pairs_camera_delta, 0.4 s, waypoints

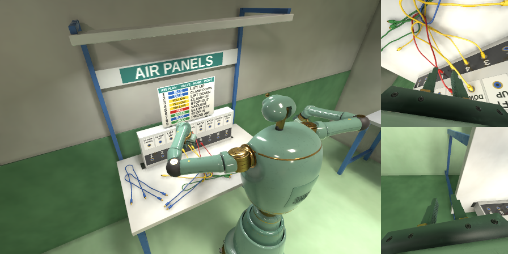R 795 8 1506, -25 59 77, -76 38 -53, 31. L 2 117 1325, 22 52 83, -92 -19 36, 32. Base. Camera 1079, -4 -83 -55

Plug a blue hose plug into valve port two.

R: position x=+0 y=+0 z=+0 rotation rx=+0.0 ry=+0.1 rz=+0.0 | L: position x=-52 y=+65 z=-21 rotation rx=+1.0 ry=+21.0 rz=+13.4 | base forward=+0 left=+0 turn_left=+0.0
